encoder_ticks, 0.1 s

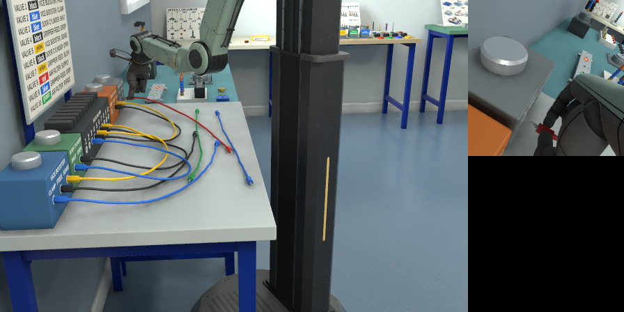R joints 72 19 80 -13 -66 44, 266 -610 899, 22 -1 -98, -34 -94 -6, 0, tips 22 41 129, 24 68 131, 8 54 76, -13 52 67. Torso joints 768. Base. Camera 734 1251 1357, -41 -84 -35, -90 44 -1
2864,2263,2959,1898,1295,2553,0,22,41,129,24,68,131,8,54,76,-13,52,67,768,0,0,2048

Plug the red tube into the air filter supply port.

2862,2266,2953,1897,1297,2556,0,23,51,124,26,58,125,8,54,76,-13,52,67,768,0,0,2048
